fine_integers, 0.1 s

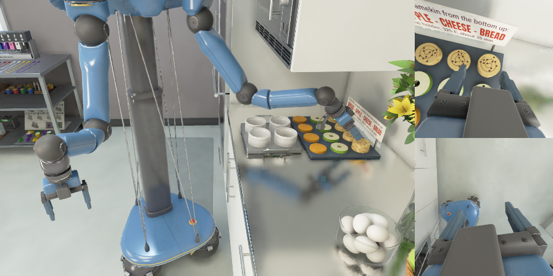R 474 -426 45, 0 0 -100, 0 -100 0, 94. L 599 673 90, 28 62 -73, 91 -41 0, 78. Base. Camera 1266 -356 680, -77 40 -50, 46 89 -1
47417,-42609,4483,-31413,0,-30,9400,59893,67336,8985,-21886,-14118,-8577,7791,0,0,0

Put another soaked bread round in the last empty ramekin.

47409,-42619,4483,-31416,-1,-19,9400,62445,69901,8450,-22201,-13759,-8688,7791,2,-7,1
